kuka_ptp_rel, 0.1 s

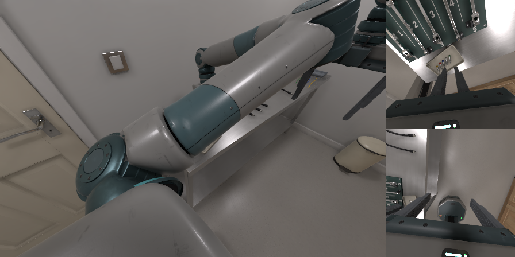R joints 118 -5 -97 58 -61 97 -117, 628 111 294, 0 0 -100, 0 -100 0, 128. L joints 116 -13 110 113 65 86 163, 460 415 123, -8 -30 -95, 96 -28 0, 24. Torso joints 647. Camera 105 68 517, 43 59 -69, 81 -59 0

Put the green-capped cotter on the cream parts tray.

R: PTP_REL {A1 -0.02, A2 -0.02, A3 -0.01, A4 -0.05, A5 -0.01, A6 0.01, A7 -0.03}
L: PTP_REL {A1 0.26, A2 -1.21, A3 -0.89, A4 0.47, A5 -0.10, A6 -0.51, A7 0.34}
